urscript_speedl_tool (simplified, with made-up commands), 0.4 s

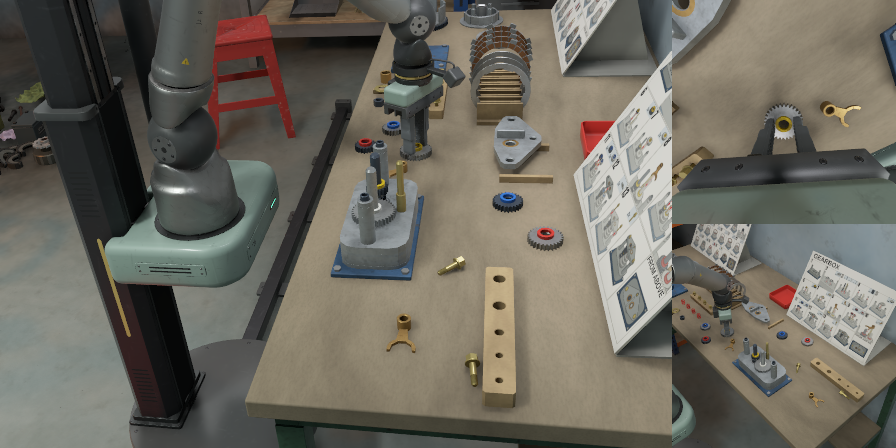R 88 616 1187, 0 100 0, -65 0 -76, 26. Camera 638, -5 55 84, 100 9 0

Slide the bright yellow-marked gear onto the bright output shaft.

speedl(in_tool([0.001, 0.004, -0.019, 0.00, 0.00, 0.00]), a=5)
rq_move(255)
